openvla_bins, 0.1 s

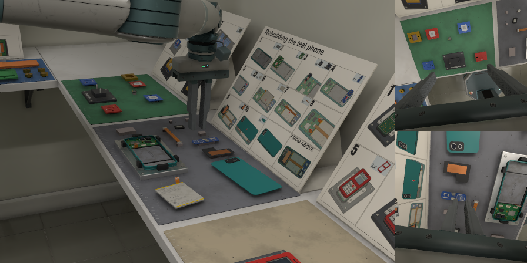R -1 -19 1208, -6 93 37, -91 11 -40, 17. L -260 -326 1411, -4 93 38, 39 36 -85, 128. Base. Camera 1314, 4 -93 -38

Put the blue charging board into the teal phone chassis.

129 132 130 128 128 128 34 128 128 128 128 128 128 255 128 128 128
